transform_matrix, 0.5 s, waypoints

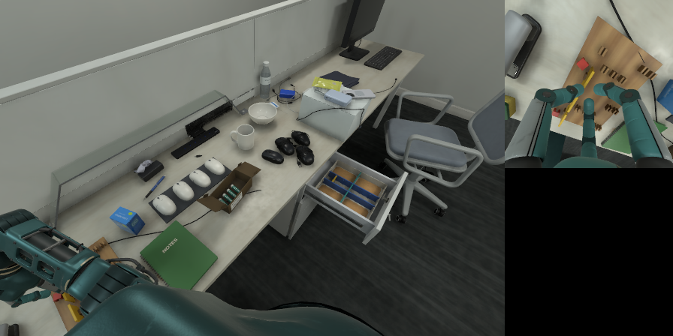R -153 529 842, 0 0 -100, 100 -1 0, 19, tips 0 -18 152, 15 9 153, -15 9 153. Base. Head 41 49. Camera 89 51 1471, 49 43 -76, 66 -75 0
matrix: 0.009 1.000 0.003 -0.153 1.000 -0.009 0.000 0.529 0.000 0.003 -1.000 0.842; gripper: 0.019; thumb: 0.000 -0.018 0.152; index: 0.015 0.009 0.153; middle: -0.015 0.009 0.153
base: 0.000 0.000 0.000
head: 0.718 0.858

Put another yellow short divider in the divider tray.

matrix: 0.009 1.000 0.000 -0.152 1.000 -0.009 0.004 0.530 0.004 0.000 -1.000 0.799; index: 0.016 0.009 0.153; middle: -0.015 0.009 0.152
